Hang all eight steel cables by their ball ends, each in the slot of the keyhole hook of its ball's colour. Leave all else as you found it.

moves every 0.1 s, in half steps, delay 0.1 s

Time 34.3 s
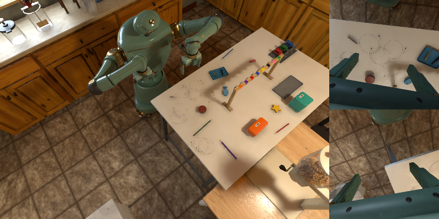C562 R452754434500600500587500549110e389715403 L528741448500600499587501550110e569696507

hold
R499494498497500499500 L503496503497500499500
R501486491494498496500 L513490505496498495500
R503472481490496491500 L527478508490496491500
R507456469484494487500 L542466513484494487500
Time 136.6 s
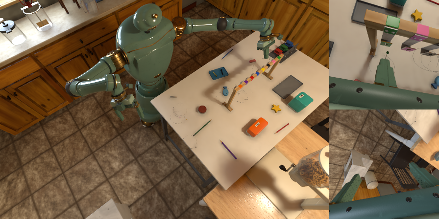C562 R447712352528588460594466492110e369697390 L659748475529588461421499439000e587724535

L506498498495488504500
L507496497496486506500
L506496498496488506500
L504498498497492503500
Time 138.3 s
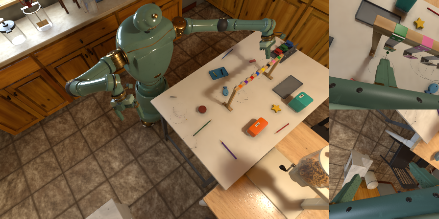C562 R447712352528588460594466492110e369697390 L661748474530587461429493430000e587723533

L505498491
L505498491
L506498493
L507500495
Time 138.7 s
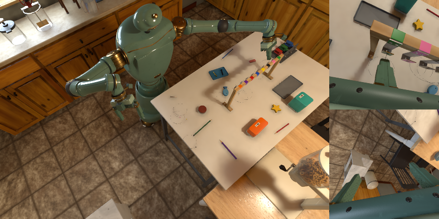C562 R447712352528588460594466492110e369697390 L662748472529587461429493430000e588723529

L504504494
L501506497
L500508500
L499510503
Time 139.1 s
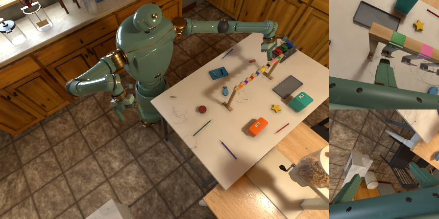C562 R447712352528588460594466492110e369697390 L663749471529587461429493430000e588723527

L499508503
hold
L500500500
hold
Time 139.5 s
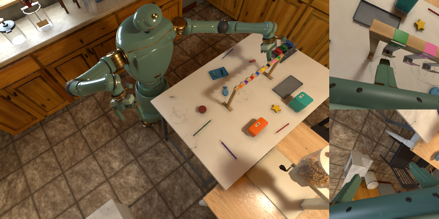C562 R447712352528588460594466492110e369697390 L663751471530587461429493430000e588724528

hold
hold
hold
hold
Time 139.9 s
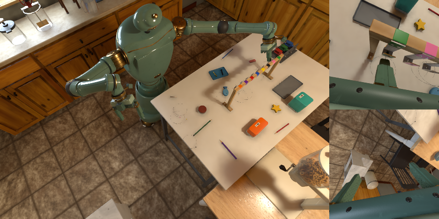C562 R447712352528588460594466492110e369697390 L663751471530587461429493430000e588724528

hold
hold
L498498501500500500513
hold
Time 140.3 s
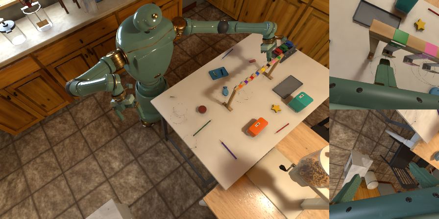C562 R447712352528588460594466492110e369697390 L663751471530587461429493430000e588724528

hold
hold
hold
hold
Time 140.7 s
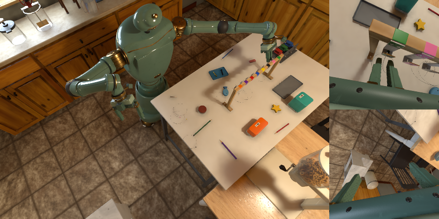C562 R447712352528588460594466492110e369697390 L663751471530587461429493430013e588724528

hold
L499498503
L492496512
L482492525
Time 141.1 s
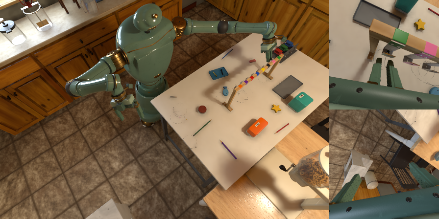C562 R447712352528588460594466492110e369697390 L663751471530587461429493430013e588724528

L465484542498498501500
L456470555497496503500
L460444551497490508500
L467422535494482511500
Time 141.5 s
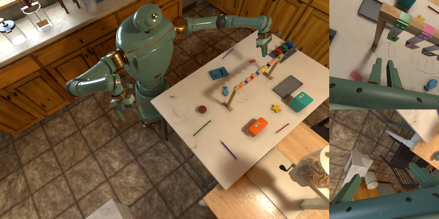C562 R447712352528588460594466492110e369697390 L656745481530587461431492428013e586723542

L461416512493476514500
L449420491491472515500
L430438472489470515500
L412458460490468517500
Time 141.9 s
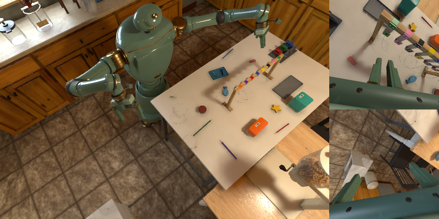C562 R447712352528588460594466492110e369697390 L646728481530587461447480417013e585718546

L406470454490468517500
L404474451490470517500
L402474452490470517500
L402474452490470517500
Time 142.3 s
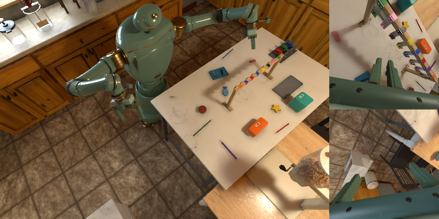C562 R447712352528588460594466492110e369697390 L625721471529587461472469409013e585715546

L402474452490470517500
L404474451492470516500
L413476456493472514500
L424480462492476512500
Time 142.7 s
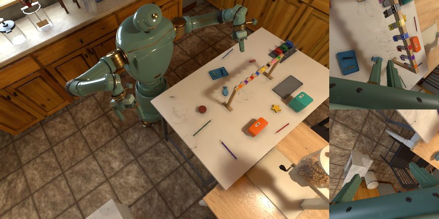C562 R447712352528588460594466492110e369697390 L605715460529587461497460408013e586712540

L446484475493484509500
L468490485496492506500
L484496493500496504500
hold
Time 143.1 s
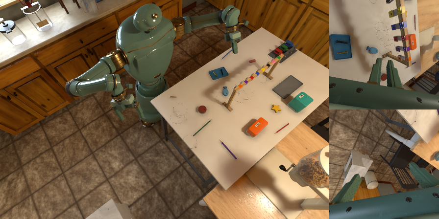C562 R447712352528588460594466492110e369697390 L594713455528587460509456411013e587708534

hold
hold
B501497498
B503489491
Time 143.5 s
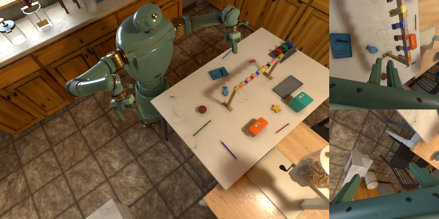C562 R447712352528588460594466492110e369697390 L594713455527588461510457410013e587708534

B507478482
B510467472
B512458464
B515450458
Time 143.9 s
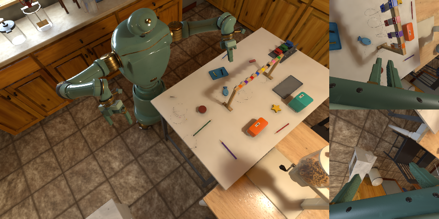C562 R429712343525588459593467485110e357697387 L583713436524588459504457410013e582708519

B516444453
B516441450
B517439449
B517440450
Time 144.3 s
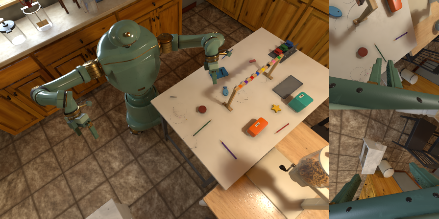C562 R393712329520588456590466474110e324697382 L558713402519588456492457410013e566708480

B516445454
B514452459
B512460466
B509469474
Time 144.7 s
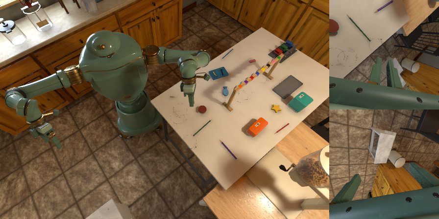C562 R348713318513588453585466460110e291697381 L521713365512588454478457412013e544708444

B506480483
hold
hold
hold
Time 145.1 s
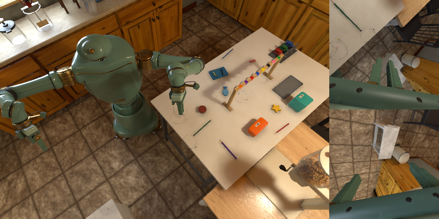C562 R335713317511588453583466456110e278697382 L511713356511588453475457413013e535708431

hold
hold
hold
hold
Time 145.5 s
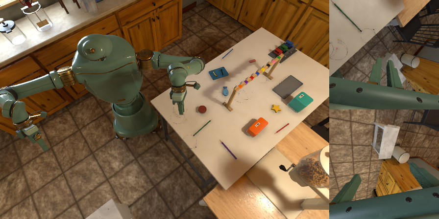C562 R335712317511588453583466456110e278697382 L511713356510588453475457413013e535708432

hold
L498498501
hold
L500500500
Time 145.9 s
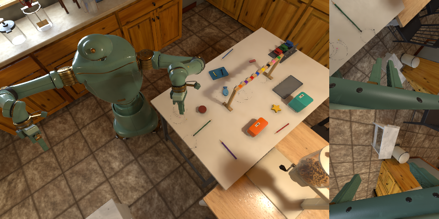C562 R336712317511588453584466457110e279697382 L511713356510588453475457413013e535708432

L503506497501496502500
L506516489504492505500
L512532478511486511500
L518546469514478514500
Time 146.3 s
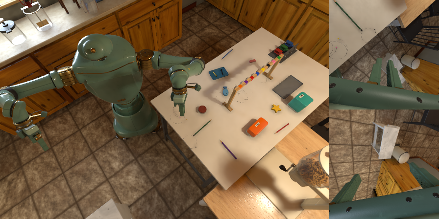C562 R336712317511587453584466457110e279697382 L512715355510589455478458412013e535708431

L524562458518468517500
L527572450521462519500
L529578445523460519500
L529580445524460516500
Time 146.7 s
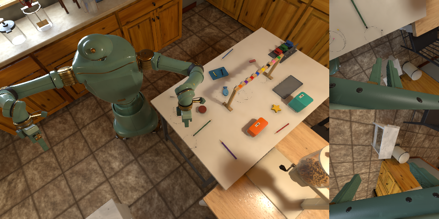C562 R336712317511587453584466457110e279697382 L518730344506596472508472404013e532711423

L527582446522460512500
L525584451522462511500
L521594461518468508500
L515600472514474503500
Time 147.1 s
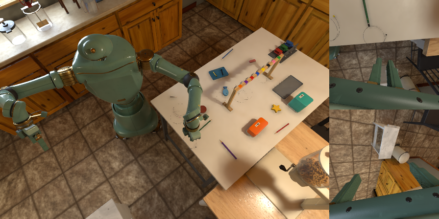C562 R336712317511587453584466457110e279697382 L523747334502599490535490407013e525714408

L508602484509482501500
L503600492504490500500
L501592497501494502500
L500580500500496500500
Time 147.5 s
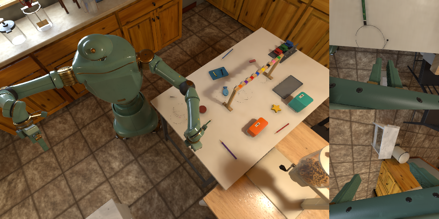C562 R336712317511588453584466457110e279697382 L525770330500600499548499412013e520723402

L500556500500498500500
L500532500500498500500
L498514501
hold
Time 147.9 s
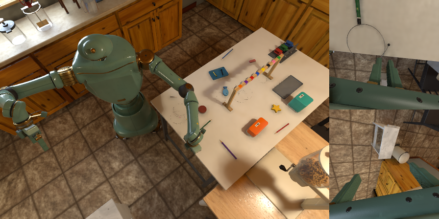C562 R336712317511588453584466457110e279697382 L525784330500600500551500414013e518730402

hold
L501498502
hold
L503500503500498500500
L510502504500494500500
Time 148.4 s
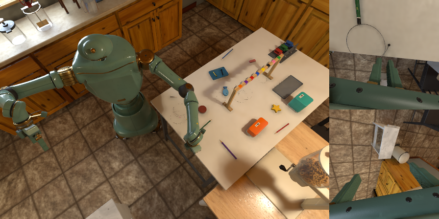C562 R336712317511588453584466457110e279697382 L525784330500600500551500414013e519730402

L519504509500490500500
L522506512500486500500
L525506514500484500500
L528506515500484500500
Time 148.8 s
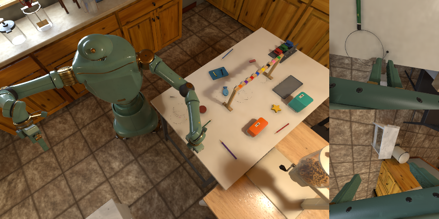C562 R336712317511588453584466457110e279697382 L530785332500600500558500419013e519730404

L525508514500486500500
L519512509500488500500
L511514506500492500500
L506512504
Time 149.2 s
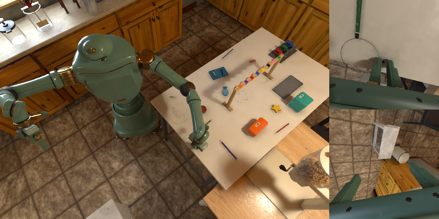C562 R336712317511588453584466457110e279697382 L534788335500600500566500425013e521731405

L501508502
hold
L500500500
L501500502500500500497
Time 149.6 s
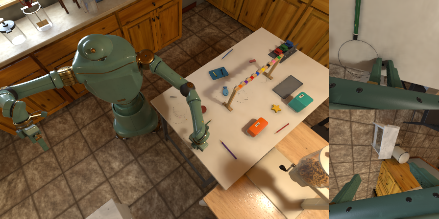C562 R336712317511588453584466457110e279697382 L535789335500600500566500425013e521732406

hold
hold
L500500500500500500497
hold
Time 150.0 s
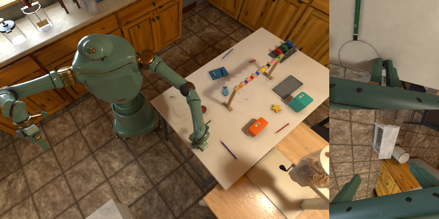C562 R336712317511588453584466457110e279697382 L535789335500600500566500425010e521732406

L500498500500500500497
hold
hold
L499500503498500501507
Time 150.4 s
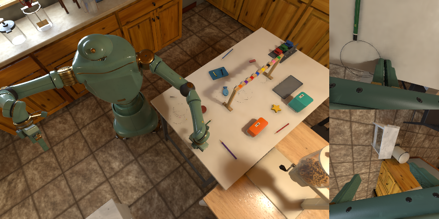C562 R336712317511588453584466457110e279697382 L535789335500600500566500425004e521732405

hold
L500500500500500500500
L500500500
hold
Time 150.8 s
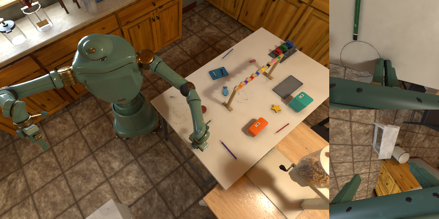C562 R336712317511588453584466457110e279697382 L535789335500600500566500425004e521732406

hold
hold
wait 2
L500500500
L499500498
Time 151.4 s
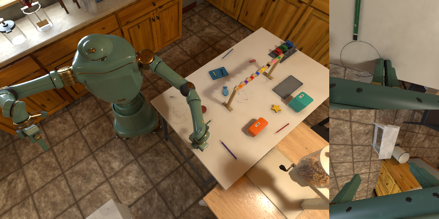C562 R336712317511588453584466457110e279697382 L535789335500600500566500425004e521732406

hold
hold
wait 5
L509496505
L518492508
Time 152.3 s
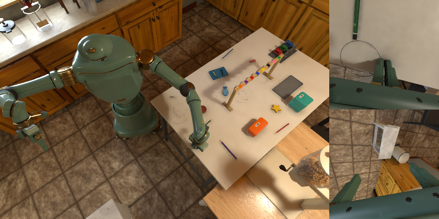C562 R336712317511588453584466457110e279697382 L535789335500600500566500425004e520732405

L529492508
L536494509
L538496508
L535500507499500498500
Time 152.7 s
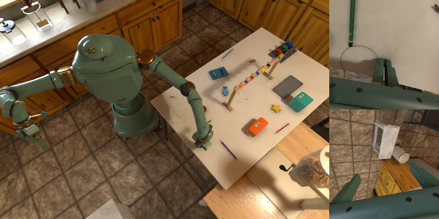C562 R336712317511588453584466457110e279697382 L541788336499600500566500425004e521731406

L528504506
L519506505499500498510
L510502503500500500508
hold
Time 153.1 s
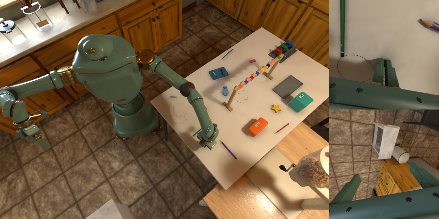C562 R336712317511588453584466457110e279697382 L547789338500600500566500425012e520731405

hold
hold
L501490502
L497482499
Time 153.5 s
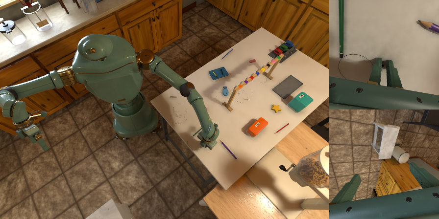C562 R336712317511588453584466457110e279697382 L547789338500600500566500425012e520730404

L486478493
L472482485
L464486480
L463490478500498500500
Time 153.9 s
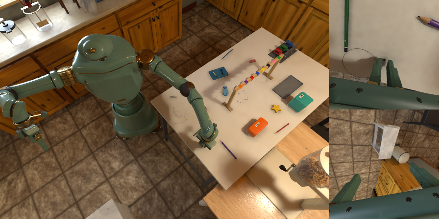C562 R336712317511588453584466457110e279697382 L544785336500600500566500425012e520729404

L470494484
L478496489
L489498494
hold
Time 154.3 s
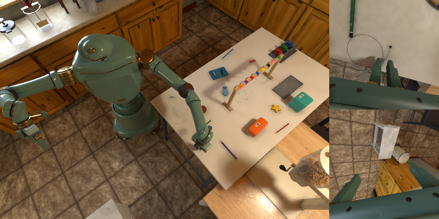C562 R336712317511588453584466457110e279697382 L538784332500600500567500426012e518729401

hold
hold
L503502503500506500500
L505504502500512500500
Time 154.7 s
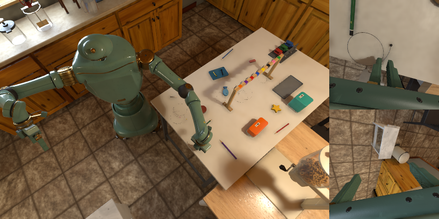C562 R336712317511588453584466457110e279697382 L537784332500600500566500425012e518729401

L507506501500516500500
L510508503499518498500
L510508503497518499500
L510508503498518501500
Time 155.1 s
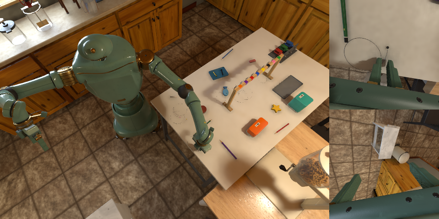C562 R336712317511588453584466457110e279697382 L539786332500600500557500418012e517730401

L508510503500516500500
L505512502500514500500
L503512501500508500500
L500510500
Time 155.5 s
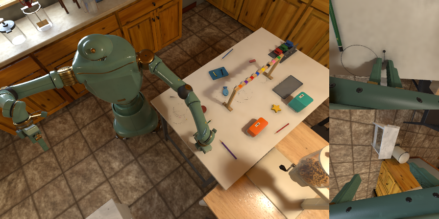C562 R336712317511588453584466457110e279697382 L541788332500600500547500412012e517731401

L500506500
hold
hold
hold
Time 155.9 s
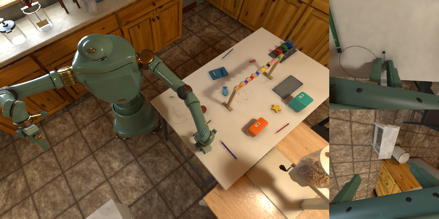C562 R336712317511587453584466457110e279697382 L541789332500600500547500411013e516731400

hold
hold
L501502502
L501504502
L500504500
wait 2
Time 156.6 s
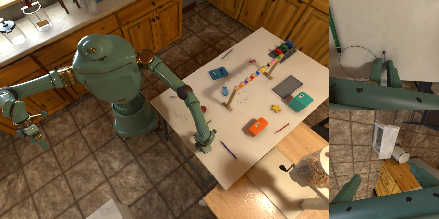C562 R336712317511587453584466457110e279697382 L541790332500600500547500412013e516731400

L501504502500500500497
hold
L500504500499500498497
hold
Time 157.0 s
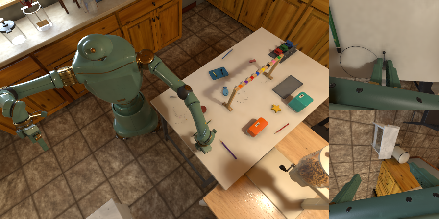C562 R336712317511587453584466457110e279697382 L541790332500600500547500412002e516731400

L500504500500500500497
hold
hold
hold
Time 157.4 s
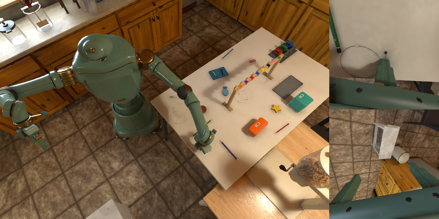C562 R336712317511587453584466457110e279697382 L541790332500600500547500412000e516731400

hold
hold
hold
hold
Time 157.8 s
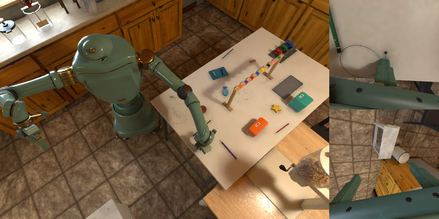C562 R336712317511587453584466457110e279697382 L541790332500600500547500412000e516731400

hold
hold
hold
hold
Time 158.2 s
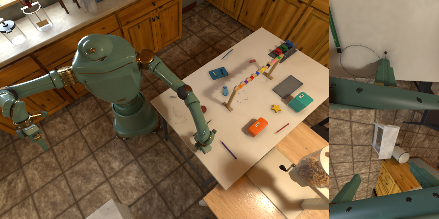C562 R336712317511587453584466457110e279697382 L541790332500600500547500412000e516731400

hold
hold
hold
L501496502
L502486504
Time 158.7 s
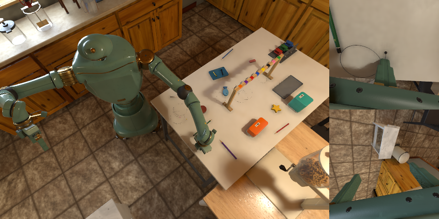C562 R336712317511587453584466457110e279697382 L541790332500600500547500412000e516731400

L500468506497504499500
L498450512497506497500
L499432518494506496500e535474538
L500416522491510495500
